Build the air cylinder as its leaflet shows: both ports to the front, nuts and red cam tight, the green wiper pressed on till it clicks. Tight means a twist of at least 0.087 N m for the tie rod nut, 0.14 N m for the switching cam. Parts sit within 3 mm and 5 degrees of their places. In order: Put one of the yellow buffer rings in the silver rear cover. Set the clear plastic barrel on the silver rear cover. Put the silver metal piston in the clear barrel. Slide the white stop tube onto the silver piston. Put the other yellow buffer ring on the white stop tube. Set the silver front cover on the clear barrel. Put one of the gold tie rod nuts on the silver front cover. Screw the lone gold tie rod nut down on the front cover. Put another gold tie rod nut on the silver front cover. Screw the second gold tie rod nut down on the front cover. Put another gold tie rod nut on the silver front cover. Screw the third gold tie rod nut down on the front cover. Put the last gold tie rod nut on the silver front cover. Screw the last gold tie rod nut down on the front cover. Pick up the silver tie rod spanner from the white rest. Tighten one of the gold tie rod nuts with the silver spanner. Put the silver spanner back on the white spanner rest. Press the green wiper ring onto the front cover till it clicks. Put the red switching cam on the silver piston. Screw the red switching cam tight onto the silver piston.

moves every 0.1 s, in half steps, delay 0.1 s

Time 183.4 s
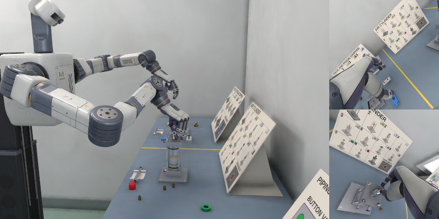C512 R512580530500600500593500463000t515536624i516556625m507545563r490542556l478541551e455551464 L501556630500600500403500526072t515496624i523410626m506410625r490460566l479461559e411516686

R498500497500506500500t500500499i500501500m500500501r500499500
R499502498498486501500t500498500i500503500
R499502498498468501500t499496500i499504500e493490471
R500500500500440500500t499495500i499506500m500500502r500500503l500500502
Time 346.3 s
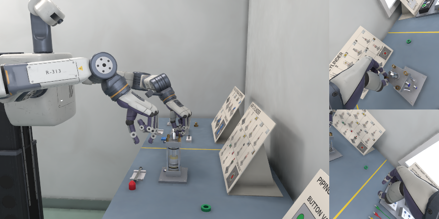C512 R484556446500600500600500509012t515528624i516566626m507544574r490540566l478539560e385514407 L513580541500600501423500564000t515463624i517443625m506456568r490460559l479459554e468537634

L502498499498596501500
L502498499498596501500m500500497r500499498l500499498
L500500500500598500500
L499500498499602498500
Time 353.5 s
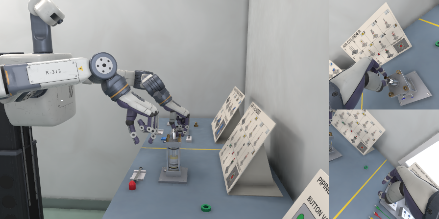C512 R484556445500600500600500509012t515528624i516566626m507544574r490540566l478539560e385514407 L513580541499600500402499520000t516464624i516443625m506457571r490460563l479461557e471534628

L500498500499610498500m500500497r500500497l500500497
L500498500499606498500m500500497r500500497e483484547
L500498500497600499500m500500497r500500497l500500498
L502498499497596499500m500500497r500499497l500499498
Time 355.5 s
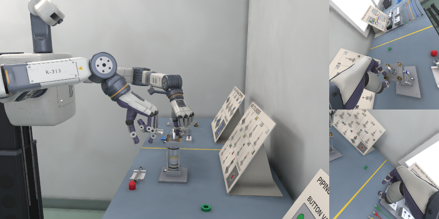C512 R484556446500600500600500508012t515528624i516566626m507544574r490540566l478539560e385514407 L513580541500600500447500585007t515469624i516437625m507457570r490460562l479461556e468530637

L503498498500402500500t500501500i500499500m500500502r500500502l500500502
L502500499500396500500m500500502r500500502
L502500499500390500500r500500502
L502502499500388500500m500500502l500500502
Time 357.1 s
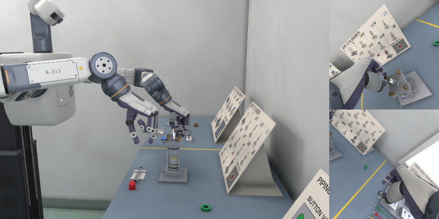C512 R484556445500600500600500509012t515528624i516566626m507544574r490540566l478539560e385514407 L513580541500600500403500523000t516464624i516442625m506456573r490460565l479461558e471531629

L501498502497610499500i501508497m500500497r500500497l501500497
L501498502497602499500i501509497m500500497r500500497e484486544
L503498501497594499500t499491497m500500497r500500497l501499498
L503498501499592498500m500500497r500500497l500500498
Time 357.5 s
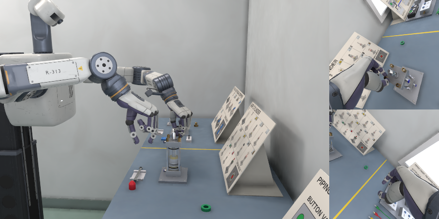C512 R484556445500600500600500509012t515528624i516566626m507544574r490540566l478539560e385514407 L513580541500600500433500574000t517463623i516442625m506456570r490460561l479460555e468530636

L504498499497592499500m500500497l500500498
L503498501497594499500m500500497r500499497l500500498
L502498499498600501500
L502498499498596501500m500500497l500499498
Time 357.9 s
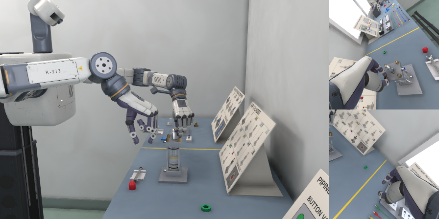C512 R484556445500600500600500508012t515528624i516566626m507544574r490540566l478539560e386514407 L513580541501600500495500600000t517463624i516442625m506455566r490460558l479460553e469533633

L501498497498578501500
L501498497498548501500t498490497m500500497r499499499l500499499
L499498498500524500500
hold
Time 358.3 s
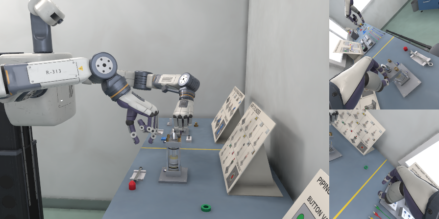C512 R484556445500600500600500509012t515528624i516566626m507544574r490540566l478539560e386514407 L513580541500600499532500595000t517463624i516443625m506455563r490459556l478459551e471535625

Lr500498499l500499500
hold
Lt498492497i501507498
L501500497500498500500t499496499i500503499r500501500
L501500497500494500500t500501500i500499500l500501500e501492504
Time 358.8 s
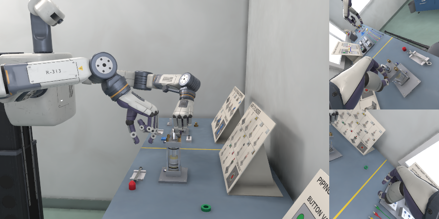C512 R484556446500600500600500509012t515528624i516566626m507544574r490540566l478539560e386514407 L513580541500600500532500595000t517464624i516443625m506455563r490457556l478458551e471535624

L501500497500484500500t500502500i500497500
L500500500500472500500t500502500i500496500
L500500500500448500500i500498500
L498500501500422500500
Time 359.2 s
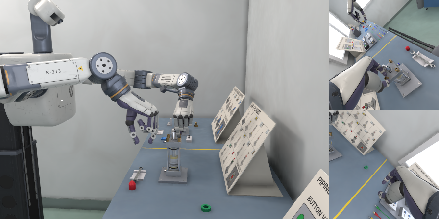C512 R484556445500600500600500508012t515528624i516566626m507544574r490540566l478539560e385514407 L513580541500600500520500598005t517467624i516439625m506455563r490458556l478459551e471534627

L498500501500406500500e483472557
L497500499498406501500t499502500m500500502r500501502l501500501
L499500498498410501500i499498500r500501504e492480524
L501500497498408501500m500501507r500499505l501502505e496510508
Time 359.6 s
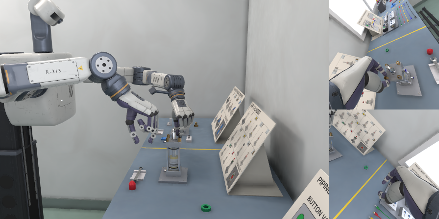C512 R484556446500600500600500509012t515528624i516566626m507544574r490540566l478539560e385514407 L513580541500600500456500590006t516468624i516439625m506456564r490459558l478459552e468529637

L502500499500404500500t499502500i499498501m500501505r500501506l500501503
L502500499500396500500m500502505l500501502
L502500499500392500500t499501500m500501504r500501503l500500502
L502500499500388500500r500500502
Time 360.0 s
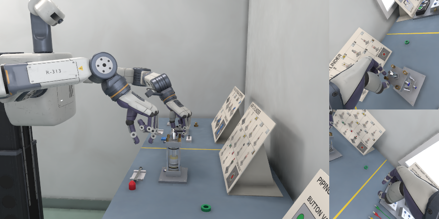C512 R484556446500600500600500509012t515528624i516566626m507544574r490540566l478539560e386514407 L513580541500600499411500545008t515470624i515436626m506458571r490460564l478460556e469532633

L502500499500388500500m500500502r500500502
L501500502503410501500m500499502l500500502
L499502503503436501500t500497500i501505500m500499502l501501503e513502443
L499502503503464501500t500495500i501506500m500499502
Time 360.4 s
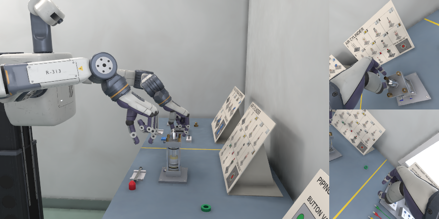C512 R484556445500600500600500508012t515528624i516566626m507544574r490540566l478539560e386514407 L513580541500600499401500486007t515470624i515437626m506457573r490460566l478461559e473534621

L498500501501480502500i501506500
L500500500501494502500t500496500
L500500500501502502500t500499500i500503499
L500502500502516499500t500495498i501508497m500500498r500499499l500499499
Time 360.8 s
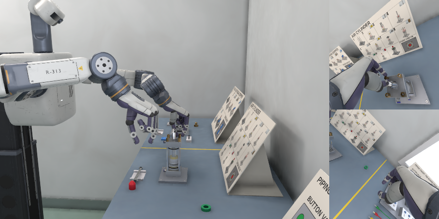C512 R484556445500600500600500509012t515528624i516566626m507544574r490540566l478539560e386514407 L513580541500600499402500479001t515466625i516442626m506457574r490460566l479461560e473533618

L498500501500530500500m500500497r500500497l500500497
L499500503500558500500t501494498i501507498m500500497
L499500503500586500500i501507498m500500497r500500497l501500497e483490572
L498500501500606500500t500493498i501509497m500500497r500500497
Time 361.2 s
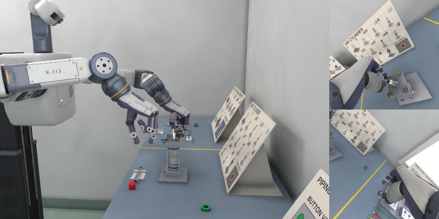C512 R484556445500600500600500509012t515528624i516566626m507544574r490540566l478539560e385514407 L513580541500600500401500512000t516464624i516443626m506457571r490460563l479461556e471533626

L500500500500612500500t499492498i501510497m500500497r500500497l501499498
L500500500497608499500t499491497i502511496m500500497r500500497l500500498e480490557
L500500500497602499500i502512496m500500497r500500497l500500498
L500498500497598499500t500491497m500500497l500500498
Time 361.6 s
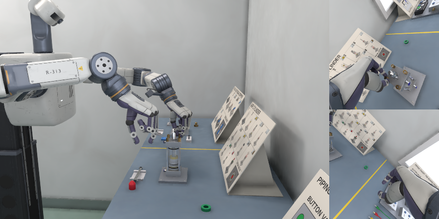C512 R484556445500600500600500509012t515528624i516566626m507544574r490540566l478539560e385514407 L513580541500600500427500568000t516464624i516444626m506456568r490460560l479461554e468531635

L500498500497594499500m500500497r500499498l500499498
L500500500497592499500
L500500500500596500500m500499498l500499499
L500500500500602500500r499499499l500499499e520516439
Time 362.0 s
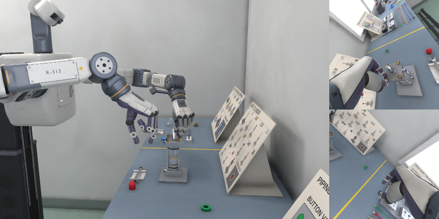C512 R484556445500600500600500509012t515528624i516566626m507544574r490540566l478539560e386514407 L513580541500600500479500598000t516464624i516444626m507456564r491459557l479460552e468533636

L500498500500588500500
L499498498497562499500t500492498i502510497
L497500499499530498500t500497499i501504499
L498500501500508500500t500500499i500499500r501501501
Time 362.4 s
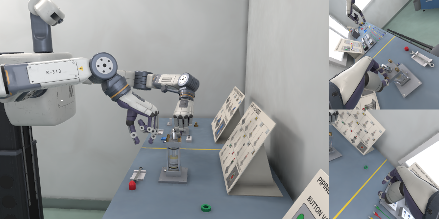C512 R484556445500600500600500509012t515528624i516566626m507544574r490540566l478539560e386514407 L513580541500600499531501595000t516465624i516444626m507455563r490459557l478459551e471535625

L498500501500488500500t500502500i499497500
L500500500500472500500t500504500i499495500
L500500500502446499500
L500500500503422501500i499495500m500500501l500501501e484478556
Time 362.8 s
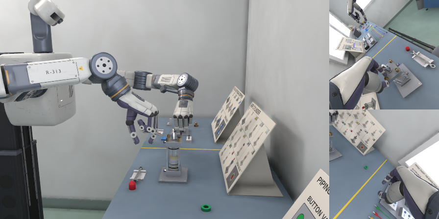C512 R484556445500600500600500509012t515528624i516566626m507544574r490540566l478539560e386514407 L513580541500600499520501598005t516468624i516440626m507455563r491460557l478459551e471535627

L498498501500406500500m500502504r499500503
L500498500498406501500m500503505r499501504l500502505
L499498498497408499500m500501506r499499505e491490525
L501500497498406501500m500499505r500499504e495524503
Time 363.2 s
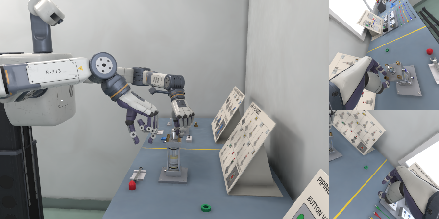C512 R484556446500600500600500509012t515528624i516566626m507544574r490540566l478539560e385514407 L513580541500600500456500590007t516469624i515436626m507458569r490460562l478461555e468530637

L499502498500400500500t499501501m500499503r500499503l501500502
L502502499500394500500m500500502r500500502l501500502
L502500499500390500500m499500502r500500502
L502500499500388500500l500500502
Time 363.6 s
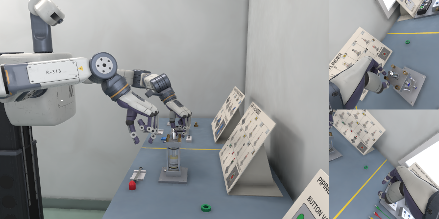C512 R484556446500600500600500509012t515528624i516566626m507544574r490540566l478539560e385514407 L513580541500600499414500551009t515470625i515436626m507457572r490459565l479461558e468534635

L502500499501390502500m500499502
L500500500503412501500e521496426
L500500500503438501500t500494500i501506500
L499500503503466501500r500501500
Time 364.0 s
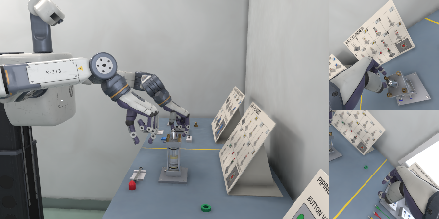C512 R484556445500600500600500508012t515528624i516566626m507544574r490540566l478539560e386514407 L513580540501600499401500486007t515469625i515437626m507456574r490459566l478461559e472535620

L499502503501482502500t500494500i501506500
L499500503501496502500t501494498i501506498m500500499
L500500500500504500500t501491497i501510497m500500497r500500498l501499498
L500500500500516500500t501490496i502510496r500500497
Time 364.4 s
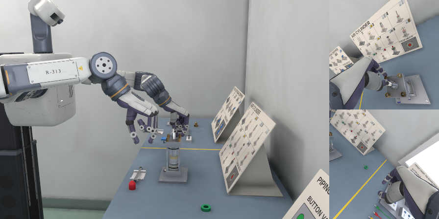C512 R484556445500600500600500509012t515528624i516566626m507544574r490540566l478539560e386514407 L513580541500600499402500479000t515464624i516443625m507456573r490460565l479461559e473535618

L500500500500530500500t501489496i502511496m500500497r500500497l501500497
L501500502500560500500m500500497r500500497l500500498e489490553
L501500502500590500500m500500497r500500497l500500498
L501498502499608498500m500500497r500500497l500500498
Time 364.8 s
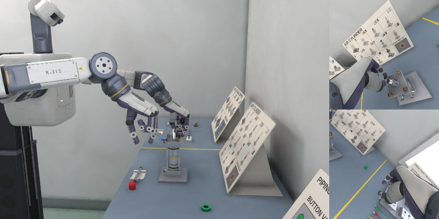C512 R484556445500600500600500509012t515528624i516566626m507544574r490540566l478539560e385514407 L513580541500600500401500514000t515463624i516443625m507456569r490460561l479460555e471534627

L500498500499612498500e477490570
L500498500499608498500m500500497r500499497l500499498
L500498500499600498500e489480534
L500498500497596499500m500500497r500499498l500499498
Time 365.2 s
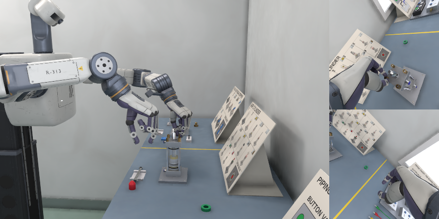C512 R484556445500600500600500509012t515528624i516566626m507544574r490540566l478539560e385514407 L513580541500600501434500575000t515463624i516443625m507456566r490459558l478459553e468532637

L502498499498594501500
L502498499498594501500m500499498r500499499l500499498
L500498500498600501500
L499500498498602501500
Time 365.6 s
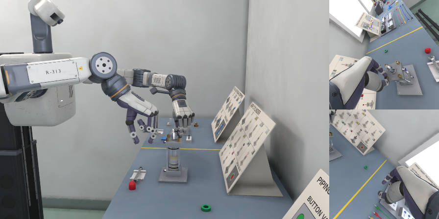C512 R484556445500600500600500509012t515528624i516566626m507544574r490540566l478539560e386514407 L513580541500600500490500599000t515463624i516443625m507455563r490458557l478458551e469534633

L499498498500584500500r499499499
L499498498499556498500
L497498499500530500500
hold
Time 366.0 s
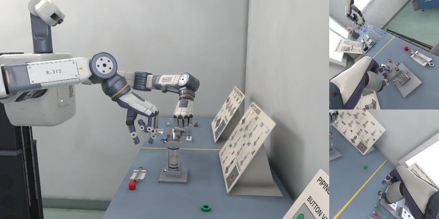C512 R484556445500600500600500509012t515528624i516566626m507544574r490540566l478539560e386514407 L513580541500600499532501595000t515464624i516443625m507455563r490458556l478458551e471536624

hold
hold
L499500498500496500500t500494498i500505498
L499500498500492500500t499500500i500501500
L498500501500482500500t500502500i500498500e496492519
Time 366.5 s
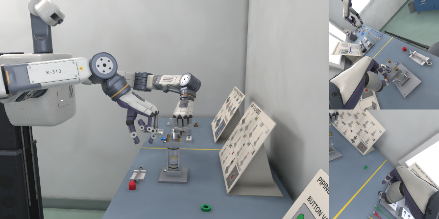C512 R484556445500600500600500509012t515528624i516566626m507544574r490540566l478539560e386514407 L513580541500600500532501595000t515464624i516444625m507455563r490458556l478458551e471536624

L498500501500468500500t500503500i500495500
L500500500500440500500t501503500
L500500500500414500500
L500500500500402500500i499498500m500500502r500501502l500501501
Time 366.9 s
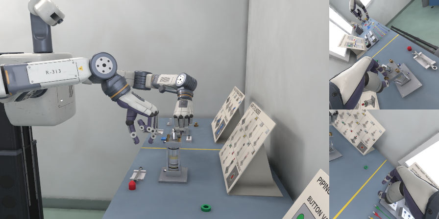C512 R484556445500600500600500509012t515528624i516566626m507544574r490540566l478539560e385514407 L513580540500600500504500600006t515468624i516439625m507455563r490458556l478458551e469534632

L498498501500404500500t500501500i499498500m500501506r501503503l501502505
L499500498498406501500m500501504r500501506l500501504e495484518
L501500497498406501500t500501500m500502505r500500504l501502504
L502500499500404500500m500501504r500500503l501501504
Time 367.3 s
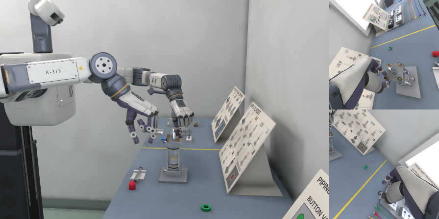C512 R484556445500600500600500509012t515528624i516566626m507544574r490540566l478539560e385514407 L513580541500600500444500583008t515469624i515436625m507456568r490460561l478460555e468531637

L502498499500400500500m500501504r500500502l501501504
L502500499500392500500r500500502
L502500499500388500500m499500502r500500502
L502500499500392500500r500500502e524504417
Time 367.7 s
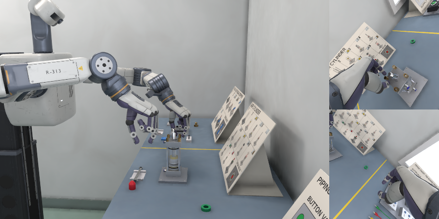C512 R484556446500600500600500509012t515528624i516566626m507544574r490540566l478539560e386514407 L513580541500600499408500540007t515469624i515436625m507458572r490460564l479461559e469531632

L500500500502416499500m500499502r500500502
L501500502503444501500t500496500i501504500
L499500503503468501500i500504500m500499501
L499500503501484502500t499496500i500504500
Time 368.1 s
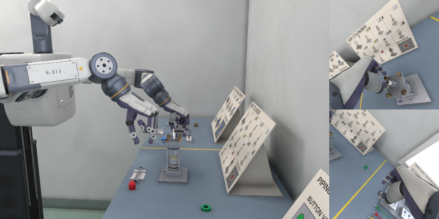C512 R484556445500600500600500508012t515528624i516566626m507544574r490540566l478539560e386514407 L513580541501600499402501482005t515468624i516438625m507457574r490460566l479461559e473533619

L500502500501498502500t499496500i500504500
L500500500501506502500t500497499i500503499
L500500500500520500500t501493498i501507498m500500497r500500497l500499498
L500500500500536500500t502490496i502510496l501500497
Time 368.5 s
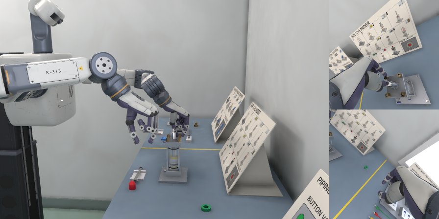C512 R484556445500600500600500509012t515528624i516566626m507544574r490540566l478539560e386514407 L513580541500600500402500479001t515465624i516442625m506456574r490460566l479461559e473533618

L501500502500566500500m500500497r500500497l501500497e487494559
L500500500500592500500t501490497m500500497r500500497l501500497
L500498500499610498500i501509497m500500497r500500497e477488578
L500498500499612498500m500500497r500500497l500500498
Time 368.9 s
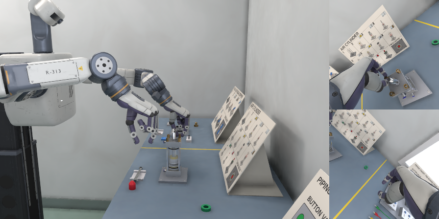C512 R484556445500600500600500509012t515528624i516566626m507544574r490540566l478539560e385514407 L513580541500600500404500527000t515464624i516443625m506456570r490460561l479461555e470531631

L500498500497604499500m500500497r500500497l500500498e483486547
L502500499497596499500
L502500499497592499500t500491497m500500497r500499498l500499498
L502500499498590501500
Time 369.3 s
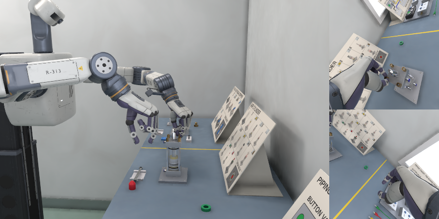C512 R484556445500600500600500509012t515528624i516566626m507544574r490540566l478539560e385514407 L513580541500600500441500581000t515463624i516443625m507456567r490460558l479461553e468530637

L502498499500592500500m500500497l500499499
L500500500500598500500m500499498r499499499l500499499
L499500498499600498500e517518443
L499500498497582499500
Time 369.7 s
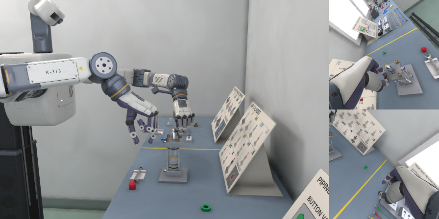C512 R484556445500600500600500508012t515528624i516566626m507544574r490540566l478539560e386514407 L513580541500600500490500600000t515463624i516443625m507456564r490459557l478459552e469533633

L499498498499556498500t500493498i501507498r500499499l500499500
L497500499500526500500t500497499i500502499r501500500l500499500
L497500499503506501500t500501500i500499500r500501500l500501500
L497500499501486502500t500503500i499497500l500501500
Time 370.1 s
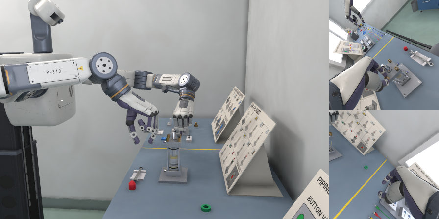C512 R484556445500600500600500509012t515528624i516566626m507544574r490540566l478539560e386514407 L513580541500600499531501595000t515464624i516443625m507455563r490458556l478458551e471535625

L499500498500468500500t500503500i499496500
L500500500500440500500i500497500
L501500502500416500500r500499500e484476559
L498498501500406500500t500501500i500499500m500500502r500500501l501500501
